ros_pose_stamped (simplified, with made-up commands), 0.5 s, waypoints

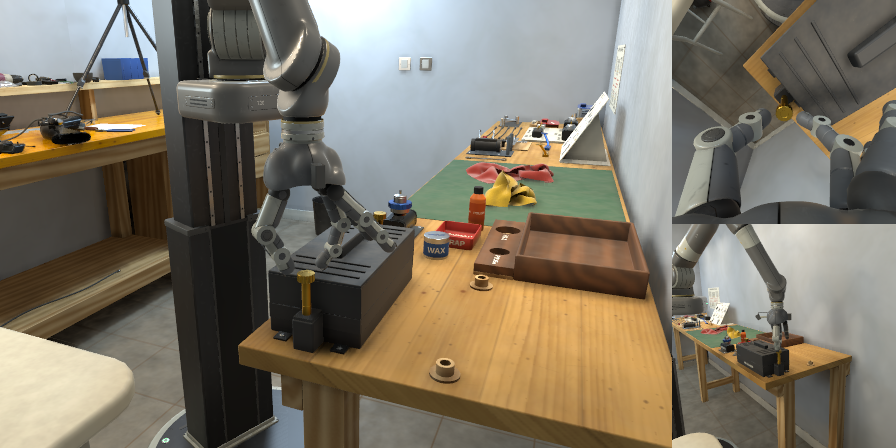R 505 -209 150, 0 0 -100, 34 94 -1, 34, tips 0 -30 176, 30 124 157, 0 27 178, -30 125 157. Base. Camera 1079 -689 440, -69 66 -30, 69 72 0
pose: {position: {x: 0.5054, y: -0.2094, z: 0.1498}, orientation: {x: -0.170, y: -0.985, z: 0.002, w: 0.002}}
gripper: {position: 0.0337}
thumb: {thumb_x: 0.0000, thumb_y: -0.0296, thumb_z: 0.1760}
index: {index_x: 0.0303, index_y: 0.1243, index_z: 0.1571}
middle: {middle_x: 0.0000, middle_y: 0.0275, middle_z: 0.1783}
ring: {ring_x: -0.0303, ring_y: 0.1251, ring_z: 0.1565}
base: {forward: 0.0000, left: 0.0000, turn_left: 0.000}

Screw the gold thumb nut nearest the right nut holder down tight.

pose: {position: {x: 0.5061, y: -0.2100, z: 0.1316}, orientation: {x: -0.072, y: -0.997, z: 0.002, w: -0.001}}
gripper: {position: 0.0333}
thumb: {thumb_x: 0.0000, thumb_y: -0.0290, thumb_z: 0.1757}
index: {index_x: 0.0303, index_y: 0.1251, index_z: 0.1574}
middle: {middle_x: 0.0000, middle_y: 0.0278, middle_z: 0.1785}
ring: {ring_x: -0.0303, ring_y: 0.1256, ring_z: 0.1564}
base: {forward: 0.0001, left: 0.0000, turn_left: 0.000}
